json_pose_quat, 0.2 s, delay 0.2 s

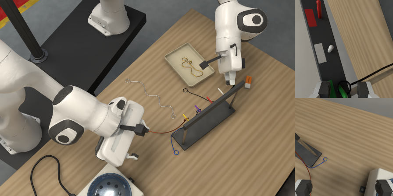R 580 -220 270, 75 13 -64, 17 -98 0, 80. L 732 159 204, 48 -74 -47, -24 40 -88, 33. Camera 782 -449 1162, -26 37 -89, 86 51 -4
{"right": {"position": [0.580, -0.220, 0.270], "rotation": [0.036, -0.903, -0.079, -0.421], "gripper": 0.080}, "left": {"position": [0.732, 0.159, 0.204], "rotation": [0.151, -0.237, 0.823, -0.493], "gripper": 0.033}}

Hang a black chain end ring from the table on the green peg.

{"left": {"position": [0.712, 0.168, 0.208], "rotation": [0.144, -0.259, 0.817, -0.495]}}
